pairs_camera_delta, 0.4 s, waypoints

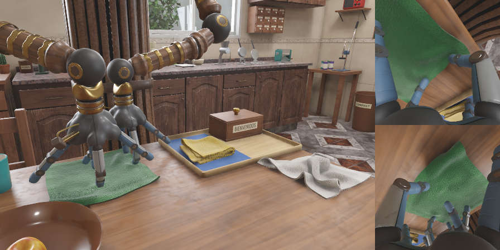R -242 126 697, -6 90 43, -42 -41 80, 61, tips 0 -41 179, 146 0 157, 0 40 178, -146 0 158. L -199 101 899, 4 95 32, -50 -26 83, 80, tips 0 50 178, 145 0 158, 0 -50 178, -145 0 159. Base. Camera 389, 0 -95 -30

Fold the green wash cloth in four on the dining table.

R: position x=+0 y=+0 z=+0 thumb thumb_x=+0 thumb_y=+0 thumb_z=+0 index index_x=+0 index_y=+0 index_z=+0 middle middle_x=+0 middle_y=+0 middle_z=+0 ring ring_x=+0 ring_y=+0 ring_z=+0 | L: position x=+0 y=+3 z=+2 rotation rx=+0.0 ry=+0.1 rz=+0.0 grip=-28 thumb thumb_x=+0 thumb_y=-12 thumb_z=-2 index index_x=-14 index_y=+0 index_z=+10 middle middle_x=+0 middle_y=+15 middle_z=-2 ring ring_x=+14 ring_y=+0 ring_z=+11 | base forward=+0 left=+0 turn_left=+0.0
